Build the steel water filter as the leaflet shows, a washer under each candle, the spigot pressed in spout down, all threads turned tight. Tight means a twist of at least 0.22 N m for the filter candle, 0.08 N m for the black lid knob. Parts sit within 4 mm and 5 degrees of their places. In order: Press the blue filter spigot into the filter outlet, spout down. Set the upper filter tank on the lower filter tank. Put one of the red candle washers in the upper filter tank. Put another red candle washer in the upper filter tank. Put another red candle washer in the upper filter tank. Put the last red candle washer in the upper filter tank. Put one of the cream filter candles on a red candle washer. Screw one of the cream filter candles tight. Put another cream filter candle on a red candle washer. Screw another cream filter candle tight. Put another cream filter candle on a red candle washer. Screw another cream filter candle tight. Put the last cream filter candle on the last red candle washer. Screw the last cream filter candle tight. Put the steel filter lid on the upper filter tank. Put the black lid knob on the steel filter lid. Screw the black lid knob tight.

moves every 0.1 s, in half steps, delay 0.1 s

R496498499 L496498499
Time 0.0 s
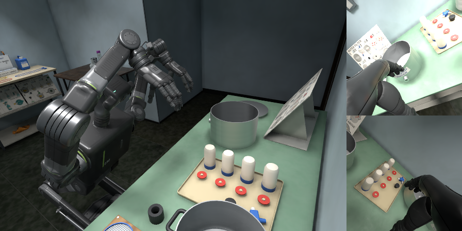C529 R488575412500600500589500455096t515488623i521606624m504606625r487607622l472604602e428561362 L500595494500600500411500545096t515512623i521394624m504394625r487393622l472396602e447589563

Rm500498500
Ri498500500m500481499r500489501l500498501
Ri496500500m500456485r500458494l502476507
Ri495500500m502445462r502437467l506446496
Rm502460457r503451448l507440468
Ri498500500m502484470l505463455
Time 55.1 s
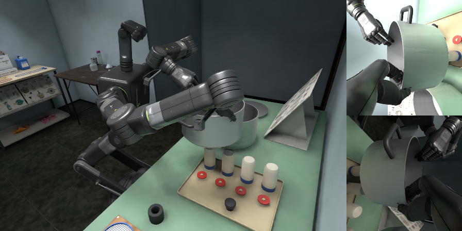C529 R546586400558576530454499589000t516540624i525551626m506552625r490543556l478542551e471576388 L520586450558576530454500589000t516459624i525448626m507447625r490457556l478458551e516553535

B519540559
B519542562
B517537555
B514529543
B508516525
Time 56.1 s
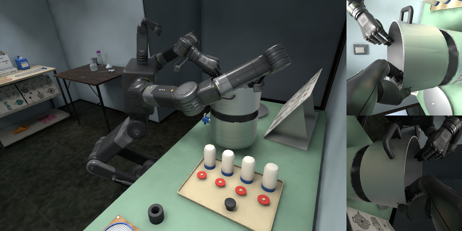C529 R584586455548576543434500575000t516540624i525551626m506552625r490543556l478542551e510576420 L547586497549576543434500575000t516459624i525448626m507447625r490457556l478458551e522552574

hold
hold
hold
R490502497 L492502499
R490508498t502534481 L492508499500502500500e496494497
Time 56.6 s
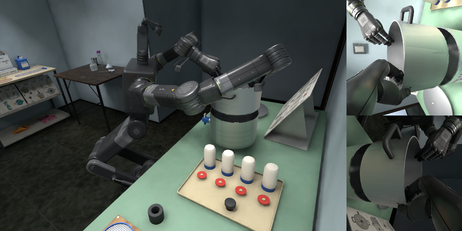C529 R585586456548577542434500575000t516540624i525551626m506552625r490543556l478542551e510576420 L548586498549576542434500575000t516459624i525448626m507447625r490457556l478458551e522553574

R492506501 Le496494499
L495498503
hold
hold
R496494501
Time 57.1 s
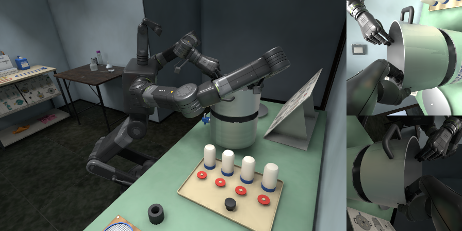C529 R584588455548577542434500575000t515540624i525551626m506552625r490543556l478542551e510577419 L547588498549577542435500576000t516459624i525448626m507447625r490457556l478458551e522552575

Lt504467482i493521489
hold
L497498504
R497494504
L497496506
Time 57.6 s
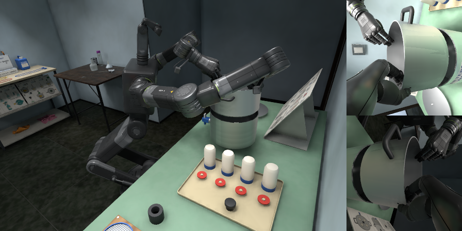C529 R584588455548577542434500575000t515540624i525551626m506552625r490543556l478542551e510577419 L548588498549577542435500576000t515459624i524448626m507447625r490457556l478458551e522552575

hold
hold
hold
R496498501 L496498501
R496502501 L496502501e497496493
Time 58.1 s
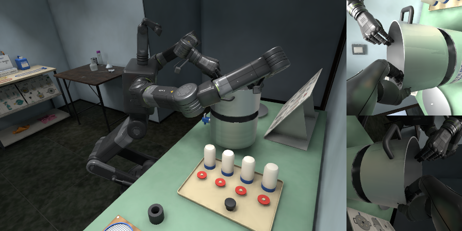C529 R584588456548577542434500575000t515540624i525551626m506552625r490543556l478542551e510577419 L548588499549577542435500576000t515459624i524448626m507447625r490457556l478458551e522552575

R498506502 L496506501500498500500e495492495
R498506502 L496506501e493490493
R498508502 L496508501e495494493
R498508502500500498500 L496508501502500498500e497498493
R498508502 L496508501e497498493
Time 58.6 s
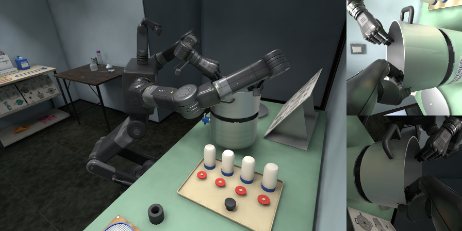C529 R584591456548577542434500575000t515540624i525551626m506552625r490543556l478542551e509579419 L548591498549576542434500575000t515459624i524448626m507447625r490457556l478458551e521550574

R498506502 L496508501e497498493
R496504501i493480490m499484491 L496506501500498500500e498498498
R496506501 L495506503
R496506501 L495508503
R498508502 L497508504
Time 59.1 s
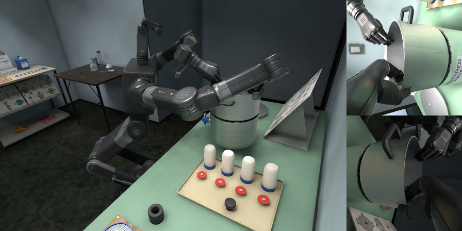C529 R584594456549576543434500575000t515540624i525551626m505552625r490543556l478542551e508580418 L547594498549576543434500575000t515459624i524448626m507447625r490457556l478458551e521550574

R498508502 L498508502
R498506502 L496508501
R496506501 L496508501
R496502501 L495504503
hold
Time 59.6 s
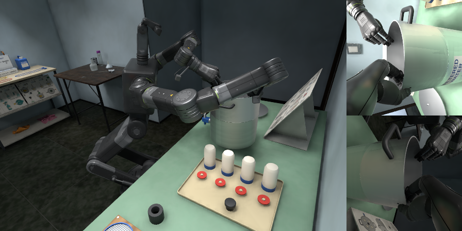C529 R585597456549576543434500575000t515540624i525551626m505552625r490543556l478542551e508582417 L547597498549576543434500575000t515459624i524448626m507447625r490457556l478458551e522552574

hold
L498496502
hold
hold
hold
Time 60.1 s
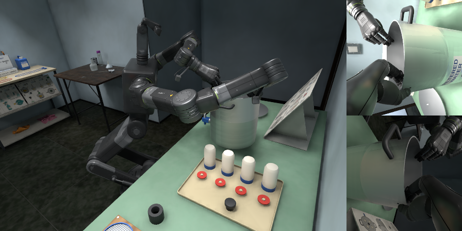C529 R584597456549576543434500575000t515540624i525551626m505552625r490543556l478542551e508582417 L547597498549576543434500575000t515459624i524448626m507447625r490457556l478458551e522552573

hold
hold
hold
hold
hold
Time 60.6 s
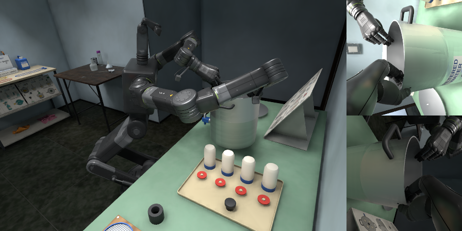C529 R584597456549576543434500575000t515540624i525551626m505552625r490543556l478542551e508582417 L547597498549576543434500575000t515459624i524448626m507447625r490457556l478458551e522552573

R498500502500498500500t501521491i496487495m500490495 L498498502t502479491i496513494m499509495
Rt500504499i499498499m500498499 L497500504t500496499i499502499m500502499
Rt500499500i500501500m500501500 Lt500501500i500499500m500499500
R500498502t500499500i500502500m499502500 Lt500501500i501499500m500499500
R499498504t500499500i500502500m500502500 Lt500502500i500499500m500498500
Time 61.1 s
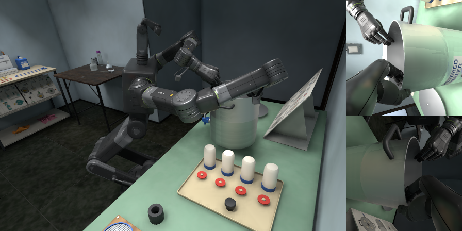C529 R584597456548576543433500575000t515538624i525553626m506554626r490543556l478542551e508582417 L547597498549576543434500575000t515461624i524446626m507445625r490457556l478458551e522552573

Rt500498500i500502500m500502500 Lt500502500i500498500m500498500
Rt500493500i501511500m500508500r500498502l500499502 Lt500507500i501489501m500493500r500501502l500501502
Rt500488500i499514500m500512500r500499504 Lt500512500i500487499m499489500r500503504l501502503
Rt500491500i499511499r500497504l501498505 Lt500510500r500502506l501502506
Ri498505499r500499506l501497504 Li499496499r500500504l500500504
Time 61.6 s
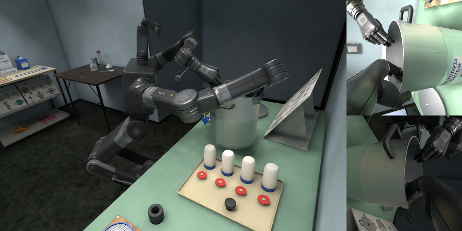C529 R585597456548576543433500575021t515529624i525565626m505564625r490542559l478541553e508582417 L547597498549576543434500575020t515470624i524435626m507436625r490459559l479460553e522552574

Rm501502500r500500504l501499505 Lr500500503l500500503
Rr500500504l500499504 Lr500500502l500500502
Rl500500502 Lr500500502
Rr500500502l500500501 Lr500500502l500500501
Lr500500502l500500501
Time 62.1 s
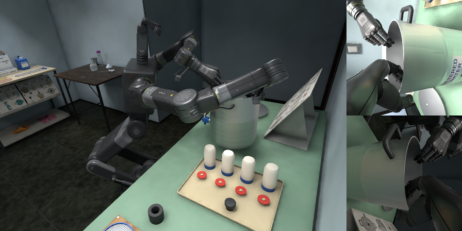C529 R585597456548576543433500575026t515526624i524568625m506567626r490540565l478539559e508582417 L547597498549576543434500575026t515474624i524433625m506433625r490459564l478460558e522552574

Rr500500501
R498488502 L497490504
R498468502 L497472504l501501501
R498450502t500495500i500504500m500505500 L498452502e484472502
R495438503t500490500i500510500m500510500 L498440502e469452501
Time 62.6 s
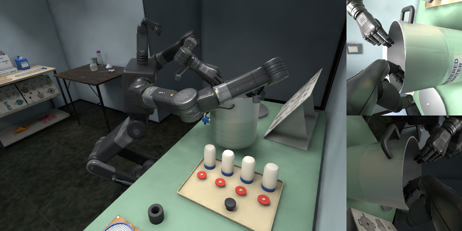C529 R585594456548576543433500575027t515526624i524568625m506568626r490540566l478539559e509580419 L547594498549576543434500575026t515474624i524433625m506433625r490459566l479461560e521550574

R494442501502504502500t500489500i500511500m500511500 L499442508498498500500e466446509
R485460494505514509500 L503460523494496501500e483468520
R478482486508522515500 L508480538490492502500e500490536
R472494482511528520500 L513494549488490502500
R469498479512532524500 L515500559486488502500
